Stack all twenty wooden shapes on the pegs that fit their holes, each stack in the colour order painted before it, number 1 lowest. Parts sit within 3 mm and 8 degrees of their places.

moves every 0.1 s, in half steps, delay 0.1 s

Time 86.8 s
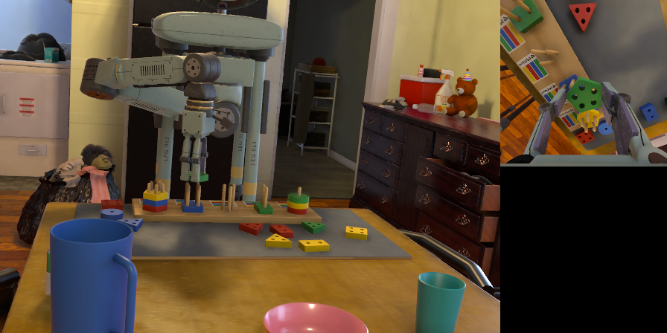C512 R468580613501600500468500405057e399536673

R410508518501510502500e474488584
R434512512501508502500e485484562
R458514506500508500500e491494539
R481510503
hold
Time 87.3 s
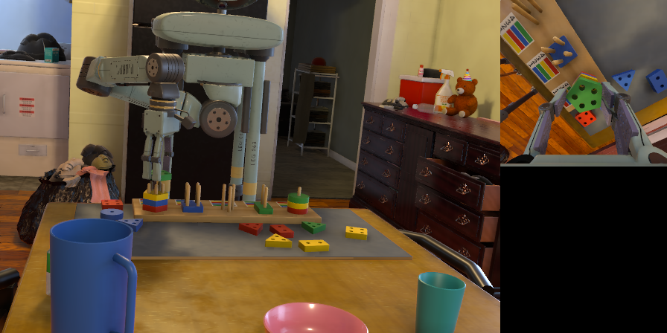C512 R450583616501600500460500408057e395535687

R500500500
hold
hold
R500504500
R502508499
R502514499
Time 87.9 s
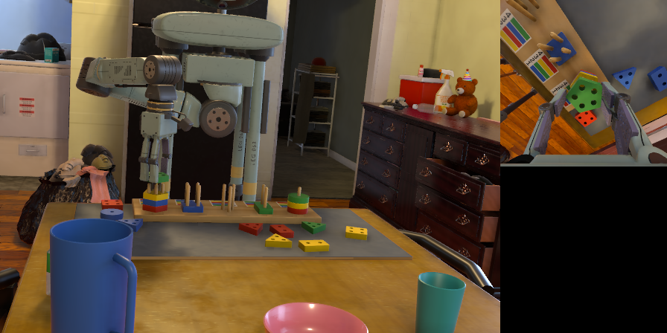C512 R450584616500600500460500408057e395535687

R502518499
R500524500
R500528500
R500524500
R500516500
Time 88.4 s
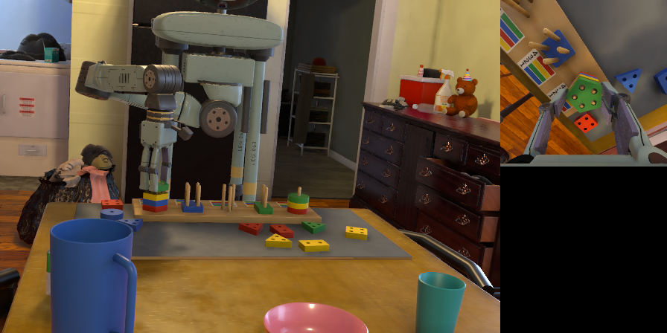C512 R450590616500600500460500408057e394538687

hold
hold
R500502500500500500510
hold
hold
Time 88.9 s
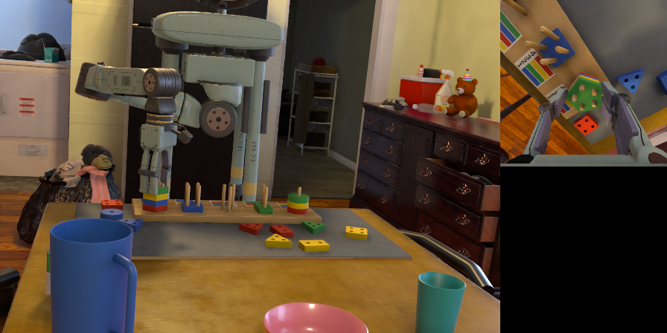C512 R450591616500600500460500408063e394539687

hold
R500496500
R500478500
R498458496
R495444482500490500500
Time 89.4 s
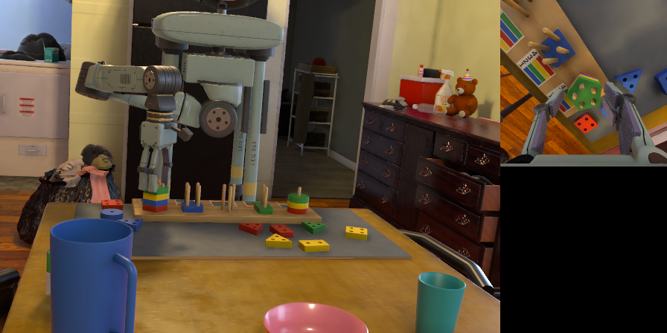C512 R450586616500600500460500408068e394536687

R491448462500482500495
R485474433500478500500
R480502411501476502500
R479520400501476502500
R477526401498476501500
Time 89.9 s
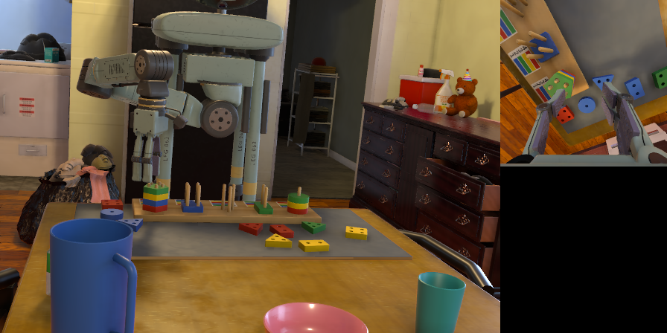C512 R446581598500600501479501402063e399536673

R476528402498476501500
R477530401498478501500
R478532398498476501500
R477532401498476501500
R476532404498478501500
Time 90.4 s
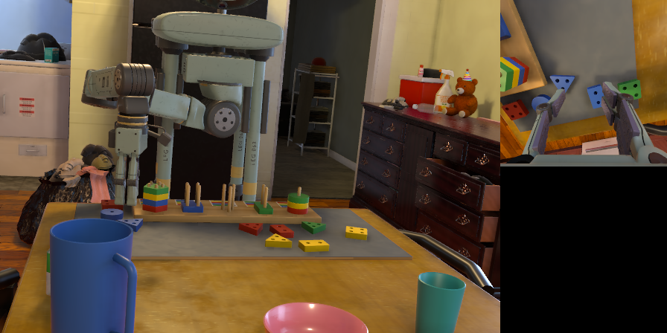C512 R440589572501600501500501400063e408541655

R478532403496478502500
R478534407496476502500
R481536417498476501500
R485534438498480501500
R490528460496484502500
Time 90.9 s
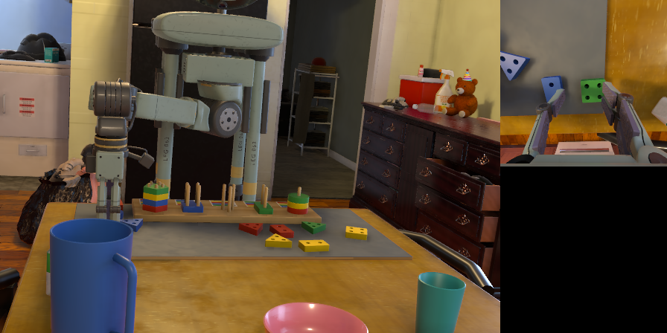C512 R435597550501600501520501402063e421546638

R494518480496490502500
hold
hold
hold
R499512498
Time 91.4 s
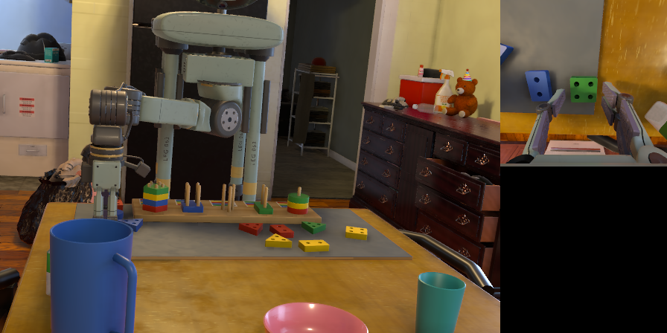C512 R434599548500600500525500403063e423547637

R499522498
R500528500
R500524500500500500491
R500520500
R500512500
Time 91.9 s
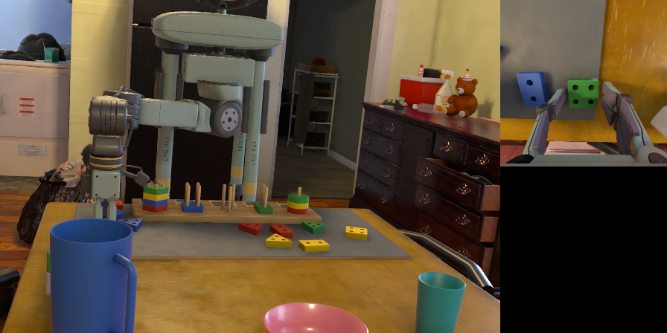C512 R434605548500600500525500403057e422550637

hold
hold
R500500500500500500488
hold
hold
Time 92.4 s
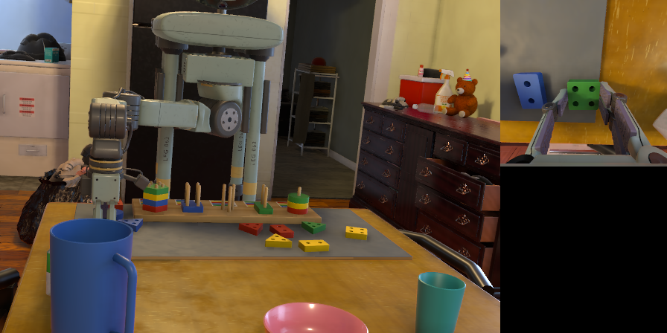C512 R434606548500600500525500403051e422551637

hold
R501498502
R504482507
R507464517
R520454542
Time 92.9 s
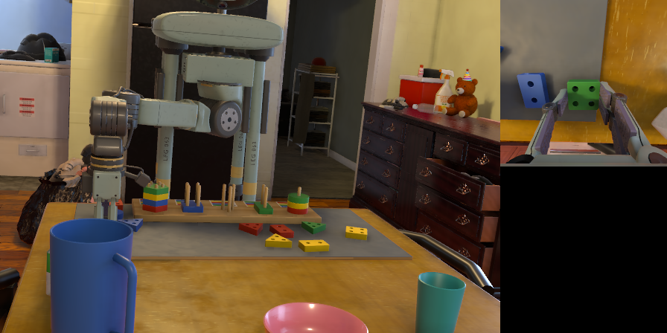C512 R435602549500600500525500403050e421549638

R535454567
R543456586
R548458595
R549458594504502498500
R549460594504502498500
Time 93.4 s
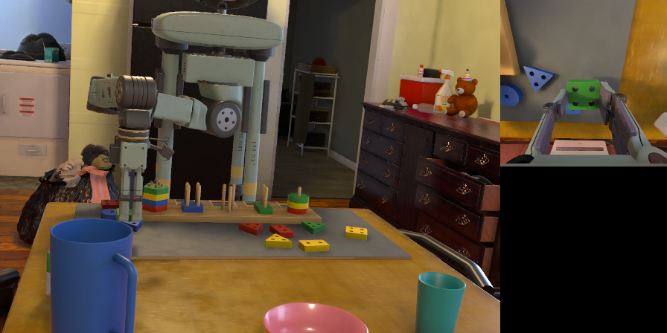C512 R446591571500600499524499403050e409542653

R549462596
R550464598
R550468596502502499500
R552472599
R552478599
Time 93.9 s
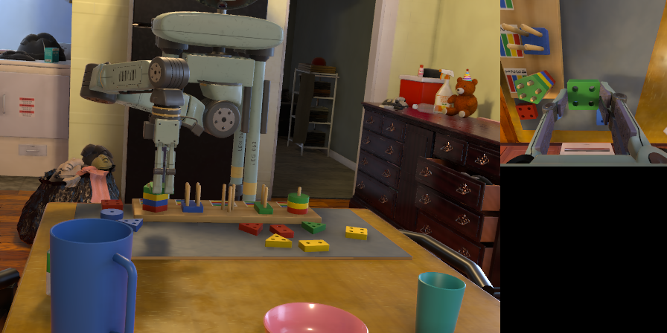C512 R459582596499600499523499403050e403536665

R552486599
R550496596504502498500
R543504586
R533512562
R521516539
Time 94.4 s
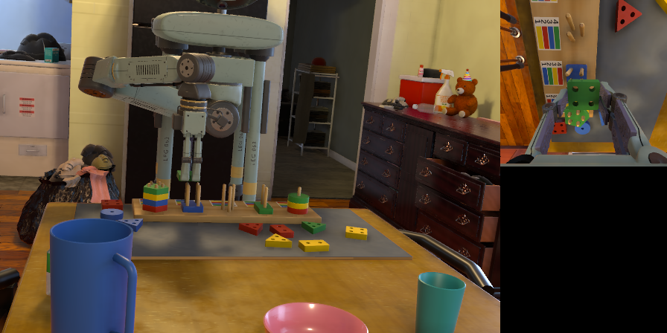C512 R471581619500600500522500403050e400534673

R509512518
hold
hold
hold
R502504499500502500500
R502508499
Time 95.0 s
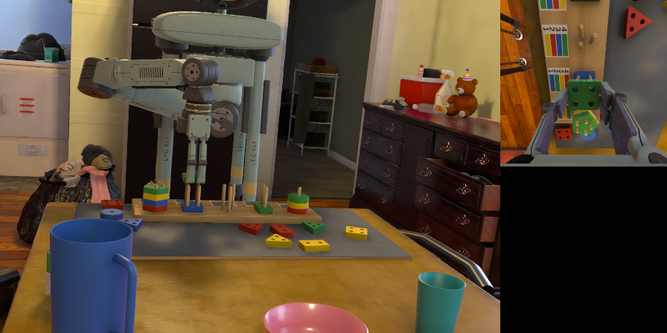C512 R472583621500600500522500402050e399535673

R502512499
R499516498
R500522500
R500528500
R500536500
